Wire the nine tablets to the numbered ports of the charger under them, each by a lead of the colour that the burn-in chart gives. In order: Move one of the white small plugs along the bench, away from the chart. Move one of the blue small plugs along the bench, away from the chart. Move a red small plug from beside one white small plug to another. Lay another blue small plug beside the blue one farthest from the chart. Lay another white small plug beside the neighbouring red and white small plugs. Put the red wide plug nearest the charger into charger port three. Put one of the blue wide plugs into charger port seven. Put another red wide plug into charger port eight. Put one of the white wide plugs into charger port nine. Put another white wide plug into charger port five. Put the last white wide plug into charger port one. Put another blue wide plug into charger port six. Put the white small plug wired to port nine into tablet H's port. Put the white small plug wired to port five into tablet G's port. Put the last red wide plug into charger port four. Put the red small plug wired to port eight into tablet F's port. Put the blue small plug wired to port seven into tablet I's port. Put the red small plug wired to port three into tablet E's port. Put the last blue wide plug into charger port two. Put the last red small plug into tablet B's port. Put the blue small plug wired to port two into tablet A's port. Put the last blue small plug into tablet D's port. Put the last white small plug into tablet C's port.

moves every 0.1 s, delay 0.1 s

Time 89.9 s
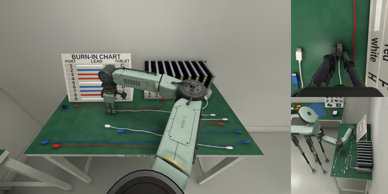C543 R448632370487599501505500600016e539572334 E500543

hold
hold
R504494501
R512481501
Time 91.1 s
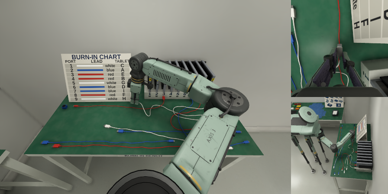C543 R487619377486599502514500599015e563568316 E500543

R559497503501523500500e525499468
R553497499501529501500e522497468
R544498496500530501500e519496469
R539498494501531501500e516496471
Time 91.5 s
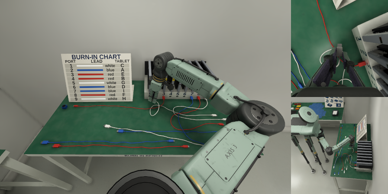C543 R513618378486599507546500589015e574568301 E500543

R537498494501531501500e514496472
R537498494501531501500e512495473
R537499494501531501500e511496473
R537500494501531500500e509497476
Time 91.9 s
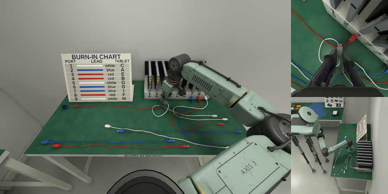C543 R530617375490598514581500558015e581566288 E500543

R537502497501530500500e507496479
R535505501502529500500e505497484
R529512508502524500500e502501494
R520519517501517500500e499506506
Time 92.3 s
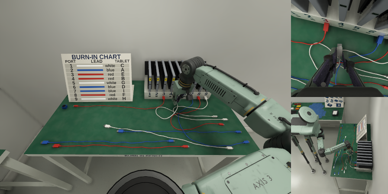C543 R546618374497598520599500516015e584565279 E500543

R512521520501510500500
R505518518
R501512511500501499500
R499505505500500499500
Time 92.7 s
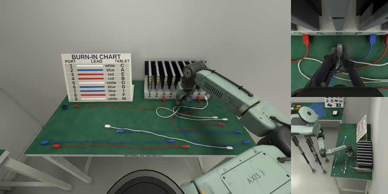C543 R552626381500598521600501499015e583568283 E500543

hold
hold
hold
hold
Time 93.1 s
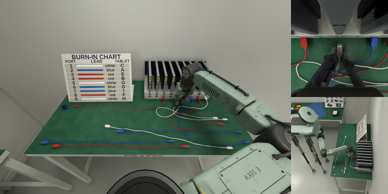C543 R552628383501598521600500498015e583569285 E500543

R499499504
R499499508500499501500
R499499508
R500499507501500500500
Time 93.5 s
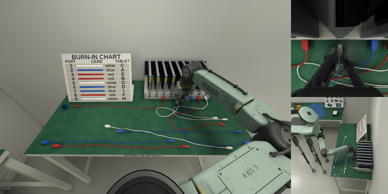C543 R551627385500598521600501499015e582569286 E500543

R501499508
R500500508
R499500508
R500499509
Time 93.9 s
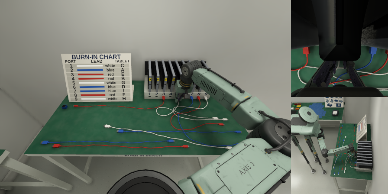C543 R551627388500598521600500499015e581570289 E500543

R500499510
R500499509e497497506
hold
hold
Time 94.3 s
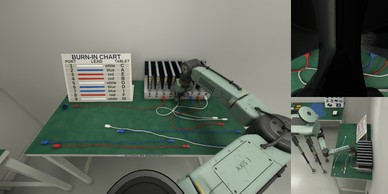C543 R551627390500598520600500499015e580569292 E500543

R500500503
R500500500
hold
hold
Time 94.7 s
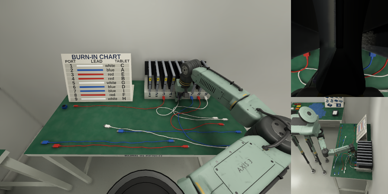C543 R551627389500598521600500499015e580569290 E500543

R500499500500500500518
hold
hold
R500500500
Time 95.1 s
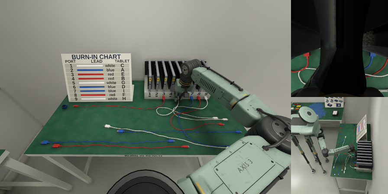C543 R551627389500598521600500499027e580569290 E500543

hold
hold
R499498499
R498488493
R493478486500498500500
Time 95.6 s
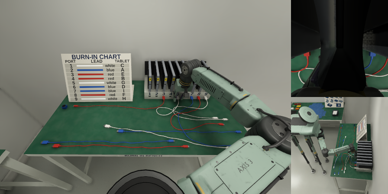C543 R551627389500598521600500499033e580569290 E500543

R478476479499491500500e503486488
R462480474499485500500e501487492
R451488475499481500500e500493497
R445495475498479500500e497497506
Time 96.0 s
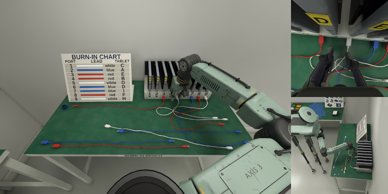C543 R542617381498598521599500511033e581564286 E500543

R443498477498478500500e495497511
R443499477498478500500
R442498476498478500500
R444498477498478500500e489500522
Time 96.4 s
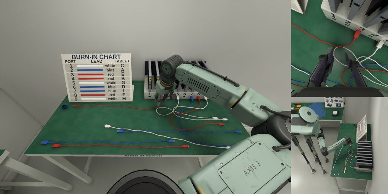C543 R521616371493598518592500539033e580562290 E500543

R443499477498478500500e485497526
R443499477498478500500e481495529
R442498477499478499500
R443498477499478499500
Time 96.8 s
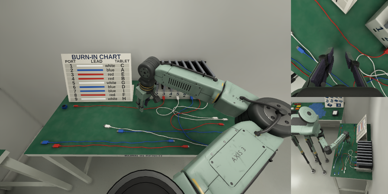C543 R492615360488599512571500570033e573561301 E500543

R445499477499479500500e472498533
R445499477499479500500e468495533
R447502478499479499500e465499534
R453506481499482499500e467502530
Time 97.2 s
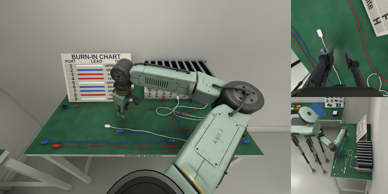C543 R467614349487599507545500589033e561559316 E500543

R465514486499487500500e474506522
R476521491500490500500e481509516
R487522495e491511509
R495518498500499501500e499509503
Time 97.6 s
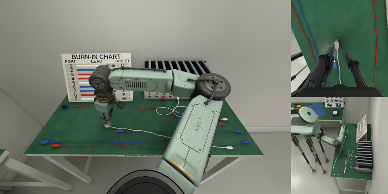C543 R452618343488599503526500597033e548561326 E500543

R500510500
hold
hold
hold
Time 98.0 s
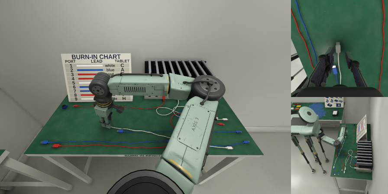C543 R450625343487599503523500597033e547563327 E500543

R500505498500498500490
R499510497500496500500
R499512498
R500512499500499500500
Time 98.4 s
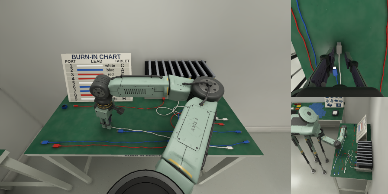C543 R450628342487599502520500598025e547565328 E500543

R500511499
R500509500
R500505500
R500503500
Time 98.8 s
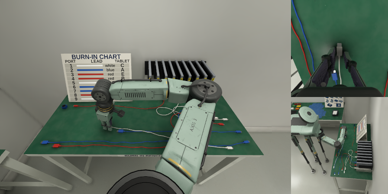C543 R450632342487599502519500598023e547567328 E500543

hold
hold
R500501500500500500477
hold
hold
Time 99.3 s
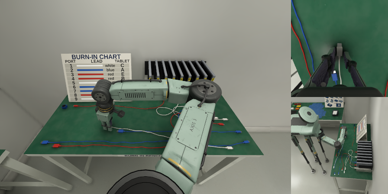C543 R450632341487599502519501598022e547568328 E500543

hold
hold
hold
hold
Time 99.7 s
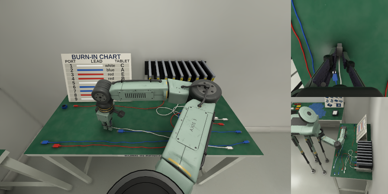C543 R450632342487599502519500598015e547568328 E500543

hold
R502492500
R505478500e504486495
R514467503500506500500e513480488
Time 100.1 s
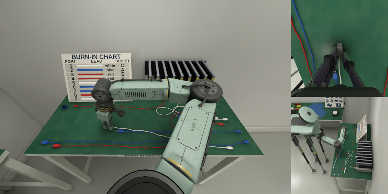C543 R450631341487599502519500598015e548567328 E500543

R527462510500515501500e521482480
R536470516500523501500e529486474
R540484521500528501500e528490473
R540495523501530501500e525494474
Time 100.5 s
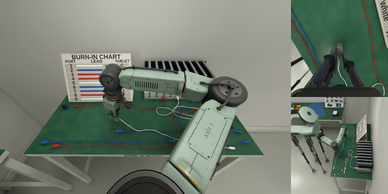C543 R463616347487599506544500590015e556560320 E500543

R541499525501531501500e523496475
R540501524501530501500e519496477
R540501524502531501500e516495478
R541501524502532500500e514495480
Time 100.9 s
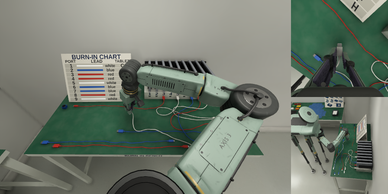C543 R481616357489598513580501560015e567558309 E500543

R540502524502531500500e511495483
R539505527502530500500e507498489
R536509530502527500500e503499495
R529515531502522500500
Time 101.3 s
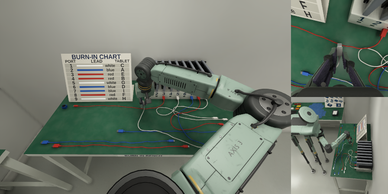C543 R498617369496598519598500518015e572557301 E500543

R519520530502514499500
R509521526501507499500
R502517519
R500511512
